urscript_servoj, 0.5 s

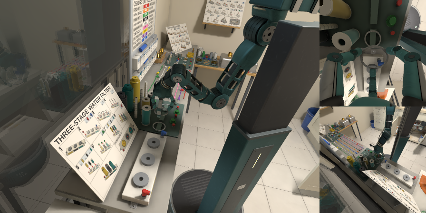R joints -85 12 117 -31 -101 -142, 169 368 136, 0 0 -100, -84 -54 0, 68, tips 0 -38 153, 39 23 152, -38 22 153. Torso joints 764. Base. Camera -564 664 697, 77 -30 -56, -31 -95 9
servoj([-1.4839, 0.2157, 2.0449, -0.5484, -1.7560, -2.4745])
rq_move(137)
set_thumb([0.000, -0.038, 0.153])
set_index([0.039, 0.023, 0.152])
set_middle([-0.038, 0.022, 0.153])
set_torso([0.764])
set_base([0.000, 0.000, 0.0000])

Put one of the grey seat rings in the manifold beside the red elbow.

servoj([-1.6635, 0.2828, 1.9374, -0.4365, -1.6465, -2.5842])
rq_move(163)
set_thumb([0.000, -0.034, 0.151])
set_index([0.032, 0.019, 0.151])
set_middle([-0.030, 0.018, 0.152])
set_base([0.000, 0.000, 0.0001])
